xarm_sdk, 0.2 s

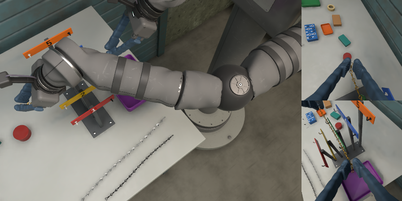R 527 -81 262, 59 -22 -78, -35 -94 0, 6. L 803 -75 257, 57 -36 -73, -45 -89 9, 6. Camera 690 334 885, -24 -33 -91, -82 57 1
right.set_servo_cartesian([527.5, -81.3, 261.7, -179.9, -39.0, -20.3])
right.set_gripper_position(42)
left.set_servo_cartesian([802.6, -75.4, 257.4, 172.8, -42.2, -21.9])
left.set_gripper_position(39)

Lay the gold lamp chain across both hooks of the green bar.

right.set_servo_cartesian([527.5, -81.9, 236.1, -177.3, -43.6, -22.0])
right.set_gripper_position(1)
left.set_servo_cartesian([802.0, -73.5, 236.8, 161.7, -36.3, -12.3])
left.set_gripper_position(0)
